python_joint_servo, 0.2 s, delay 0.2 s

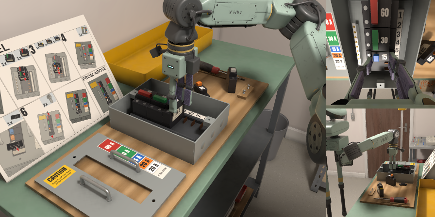R joints 66 112 -69 117 -61 98 61, 610 -4 105, 0 0 -100, -7 -100 0, 41. Torso joints 582. Base. Camera 300 608 548, 42 -71 -56, -86 -50 0
arm.servo_j([1.144, 1.947, -1.198, 2.039, -1.064, 1.703, 1.073])
arm.gripper.move(0.041)
torso.move(0.582)
base.move(0.000, 0.000, 0.000)

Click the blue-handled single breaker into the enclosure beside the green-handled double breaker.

arm.servo_j([1.142, 1.927, -1.237, 2.064, -1.097, 1.674, 1.079])
arm.gripper.move(0.032)
